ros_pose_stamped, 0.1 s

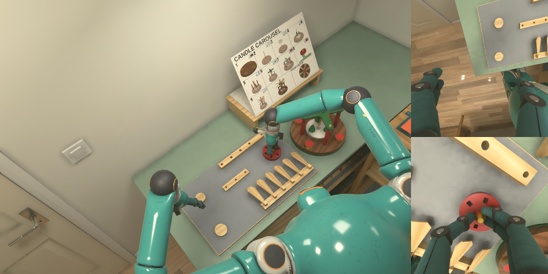R 499 -44 48, -1 -1 -100, 74 -67 0, 12, tips 0 -16 147, 12 12 147, -12 14 148. L 270 418 314, 1 1 -100, 0 -100 -1, 126, tips 0 75 145, 12 -74 147, -12 -74 147. Base. Camera -156 355 1286, 57 -10 -82, -37 -92 -14
right_pose: {position: {x: 0.4994, y: -0.0439, z: 0.0484}, orientation: {x: 0.913, y: 0.407, z: -0.005, w: 0.003}}
right_gripper: {position: 0.0120}
right_thumb: {thumb_x: 0.0000, thumb_y: -0.0162, thumb_z: 0.1471}
right_index: {index_x: 0.0115, index_y: 0.0116, index_z: 0.1471}
right_middle: {middle_x: -0.0115, middle_y: 0.0143, middle_z: 0.1480}
left_pose: {position: {x: 0.2701, y: 0.4181, z: 0.3138}, orientation: {x: -1.000, y: 0.000, z: -0.003, w: 0.004}}
left_gripper: {position: 0.1261}
left_thumb: {thumb_x: 0.0000, thumb_y: 0.0751, thumb_z: 0.1454}
left_index: {index_x: 0.0115, index_y: -0.0740, index_z: 0.1466}
left_middle: {middle_x: -0.0115, middle_y: -0.0740, middle_z: 0.1466}
base: {forward: 0.0000, left: 0.0000, turn_left: 0.000}

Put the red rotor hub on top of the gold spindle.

right_pose: {position: {x: 0.4994, y: -0.0439, z: 0.0614}, orientation: {x: 0.913, y: 0.407, z: -0.006, w: 0.004}}
right_gripper: {position: 0.0000}
right_thumb: {thumb_x: 0.0000, thumb_y: -0.0138, thumb_z: 0.1467}
right_index: {index_x: 0.0115, index_y: 0.0106, index_z: 0.1461}
right_middle: {middle_x: -0.0115, middle_y: 0.0103, middle_z: 0.1470}
left_pose: {position: {x: 0.2701, y: 0.4182, z: 0.3141}, orientation: {x: -1.000, y: 0.000, z: -0.003, w: 0.004}}
base: {forward: 0.0000, left: 0.0001, turn_left: 0.000}
